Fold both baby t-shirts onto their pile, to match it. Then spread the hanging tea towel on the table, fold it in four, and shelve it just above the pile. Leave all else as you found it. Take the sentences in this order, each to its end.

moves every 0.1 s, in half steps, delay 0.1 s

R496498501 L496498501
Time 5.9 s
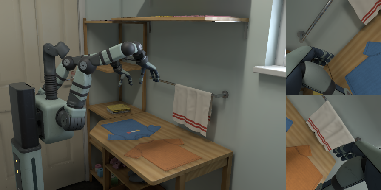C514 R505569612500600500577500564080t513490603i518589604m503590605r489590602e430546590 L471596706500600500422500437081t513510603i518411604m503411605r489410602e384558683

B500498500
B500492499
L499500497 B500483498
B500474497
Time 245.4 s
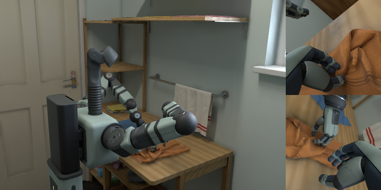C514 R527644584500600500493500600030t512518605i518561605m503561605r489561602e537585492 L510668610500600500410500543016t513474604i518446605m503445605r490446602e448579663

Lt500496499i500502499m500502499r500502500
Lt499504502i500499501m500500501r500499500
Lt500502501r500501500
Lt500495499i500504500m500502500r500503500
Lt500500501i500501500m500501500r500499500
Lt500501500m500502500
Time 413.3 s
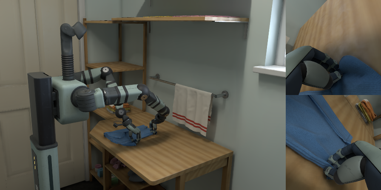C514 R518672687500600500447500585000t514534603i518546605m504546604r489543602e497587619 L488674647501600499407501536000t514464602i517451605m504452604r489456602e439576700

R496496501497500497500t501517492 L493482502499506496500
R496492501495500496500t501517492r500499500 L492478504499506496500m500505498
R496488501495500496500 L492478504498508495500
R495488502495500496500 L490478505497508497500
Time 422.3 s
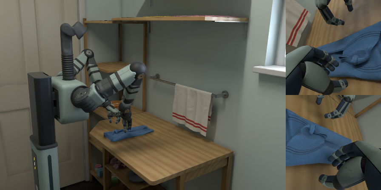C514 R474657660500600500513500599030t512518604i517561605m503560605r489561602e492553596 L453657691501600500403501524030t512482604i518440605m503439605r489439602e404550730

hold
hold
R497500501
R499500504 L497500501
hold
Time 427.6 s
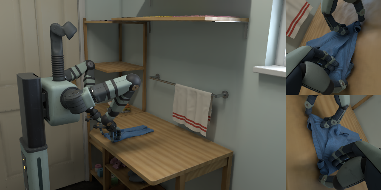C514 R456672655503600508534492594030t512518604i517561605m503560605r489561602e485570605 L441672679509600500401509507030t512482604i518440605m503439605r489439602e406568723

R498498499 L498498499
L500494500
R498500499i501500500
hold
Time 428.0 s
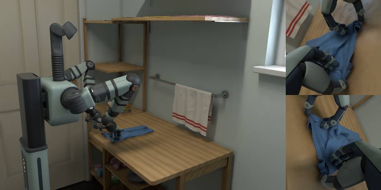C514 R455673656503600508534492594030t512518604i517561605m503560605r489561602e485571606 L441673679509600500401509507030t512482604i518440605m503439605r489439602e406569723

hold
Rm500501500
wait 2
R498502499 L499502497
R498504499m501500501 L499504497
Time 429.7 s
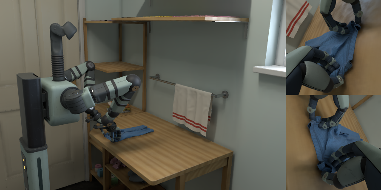C514 R456673656503600508534491594016t513528603i517556604m504557604r489555602e485571606 L442674679509600500401509507010t514468601i518446604m503443604r489444602e407570723

Rt501509497m500495499r500497500 L499502497t500494499i499506499m500505500r500503500
R500504500t501507498i500492498m500495499r500496500 L500502500i499507498r500503500
Rt501507497m500495499r500497500 L500502500t500493498i500508498m501505499r500504500
R500504500t501508497i500492498r500497500 L500504500t501492497i500508498m501506499r500504500
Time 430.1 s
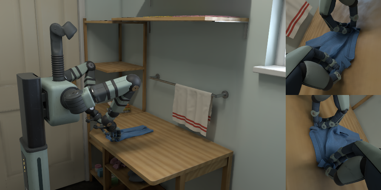C514 R456673656503600508534491594002t514537600i518550603m504552603r489552602e485571606 L442674678509600500401509507002t514462600i517450604m503447604r489447602e407570723

R500504500t501509496m500495499 Lt501491497i500509498
R501504503t501510496i499492497r500498500 L500504500i500509497r500503500
Ri499491497m500495499r500498500 L502504501t501489496i500509497m500506498
Rt501511496r500498500 Li500510496r500503500
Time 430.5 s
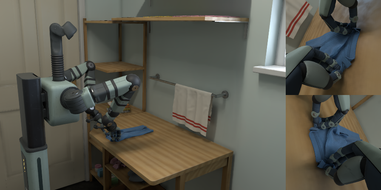C514 R456673657503600508534491594001t514536601i517549603m504550604r489549602e485571606 L442674678509600500401509507001t514463601i518451604m504449604r489451602e407570723

R502504501 L503504499m500506498
R501504503t501512495m500495499r500499500 L503502499t500488495m500506498
Ri500491497r500499500
Rr500499500 Li499511496m500506498r500501500
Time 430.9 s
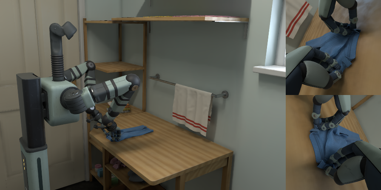C514 R456673657503600508534491594000t514536601i517549604m503549604r489547602e484571607 L443673678509600500401509507000t515463601i518451604m503450604r489453602e407570722

Rt501513495i500490497r500499500 L500504500
Rm500495499r500499500 Lr500501500
Rm500495498r500499500
Rt501514494i499489496m500494498r500498500 Lt500487494r500501500
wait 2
R502496501498500499500t501515494 L499494502499498502500
R506486502494500500500 L501482503501496504500
R508476503494500500500 L504474506502496505500m501506498
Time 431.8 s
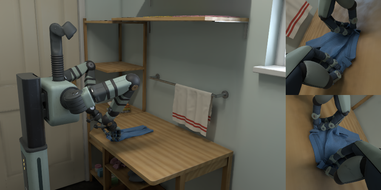C514 R456672657503600508534492594000t514536602i517548605m503548605r489544602e484570607 L443673678508600499401508506000t515463601i518451605m503450605r489454603e407569722

R508470503494502500500t501515493i499488495m501493497r500499500 L504468506502496505500
R509466505494502500500 L502464505502496507500r500501500
R510464508493502502500 L506462508502496507500i498512495m500506497
R514462509494502504500 L511460510499496508500
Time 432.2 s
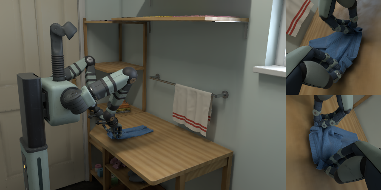C514 R458667658503600503534497594000t513536602i516549605m503548605r489543602e479560609 L444667680504600501400504503000t515462601i518451605m504450605r489455603e407559716

R518460510494502504500 L515458512496496507500
R520458511496504505500 L518458515496496507500
R521458512496504507500 L518460515496496507500
R523464514496504507500 L520464515496498507500
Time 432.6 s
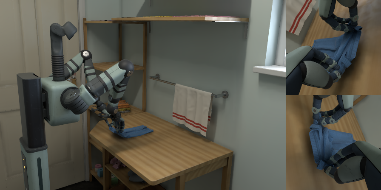C514 R461660660500600499536501593000t513536602i516549605m504548605r489543602e475551606 L447659682499600499400499501000t514462601i517451605m503451605r489455603e402549713

R524470517496502507500 L524468517496498507500
R524474517496502507500 L525472519496498505500
R526474517496502505500t502516493 L523476519496498505500
R526476517496502505500 L524478517496498505500
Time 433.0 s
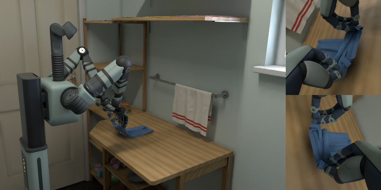C514 R466652663494600495537507592000t513536602i516549605m504548605r489543602e473546601 L452652686494600495400494499000t514462601i517451605m503451605r489455603e397545713

R526480517496500505500 L526480517496498505500
R526482517496500505500i501487495 L526482517498500506500
R526486517496502505500 L525484519498500506500
R524488517496502505500 L524488517496500505500
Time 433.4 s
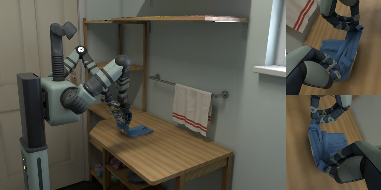C514 R472648667490599492537511592000t513536603i517549605m504548605r489543602e473545600 L457647690490599493401490499000t514462601i517451605m503451605r489455603e396544713

R521490513r500499500 L520490515497498503500
R519492513499500504500 L518494515497498503500
R516496510 L515496512
R509498505497500501500 L509498505499500502500
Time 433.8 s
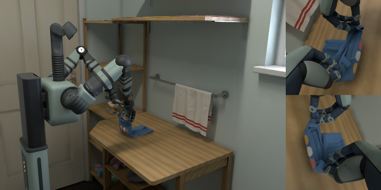C514 R477645671487599491538514592000t514536603i518548605m504548605r489542602e473546601 L462645693487599490401486498000t514462601i517451605m503451605r489455603e396544714

L502498501
R498498499
hold
hold
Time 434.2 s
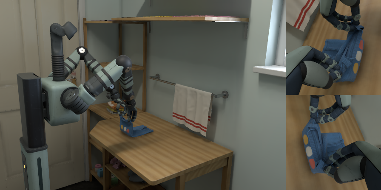C514 R478645671486598489538515591000t514536603i518548605m504548605r489542602e473546602 L464645694486598490401485498000t514462601i517451605m503451605r489455603e397545714

hold
hold
B507500500
L498498499 B518500500
B531500500
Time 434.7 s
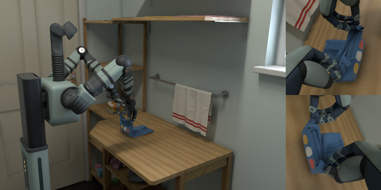C514 R479645672486599490538515591000t514536603i518548605m504548605r489542602e474546602 L464645694486599490401486498000t514462601i517451605m503451605r489455603e398545714

B538500499
B540500499
B534500500
B523500500
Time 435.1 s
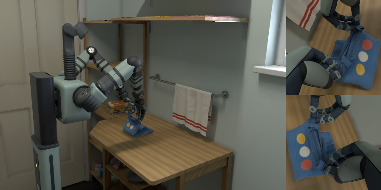C514 R494646682485598489538516591000t514536603i518548605m504548605r489542602e486546610 L479646704485598489401485498000t514462601i517451605m503451605r489455603e410545722

hold
hold
hold
hold
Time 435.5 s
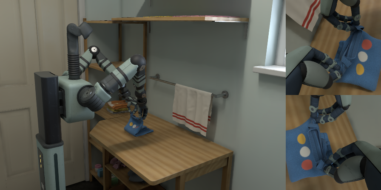C514 R495645683486598490538515591000t514536603i518548605m504548605r489542602e490546613 L481645705486599490401486498000t514462601i517451605m503451605r489455603e414544725

hold
hold
hold
hold
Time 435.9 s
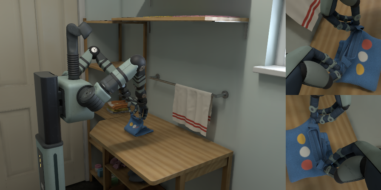C514 R496646683486598489538515591000t514536603i518548605m504548605r489542602e490546613 L482645706486598490401485498000t514462601i517451605m503451605r489455603e415545725

hold
hold
hold
hold
